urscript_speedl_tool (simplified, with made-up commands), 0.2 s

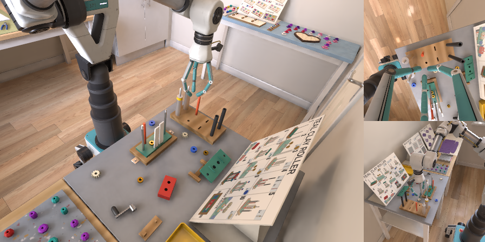R 93 474 661, 0 100 0, 6 0 -100, 19, tips 0 -16 200, 14 8 200, -14 8 200. Base. Camera 637, 7 69 72, 100 -10 0

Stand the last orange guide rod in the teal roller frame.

speedl(in_tool([0.078, -0.069, 0.049, -0.02, -0.01, 0.12]), a=5)
rq_move(227)
set_thumb([0.000, 0.000, 0.000])
set_index([0.000, 0.000, 0.000])
set_middle([0.000, 0.000, 0.000])
set_base([0.000, 0.000, 0.00])
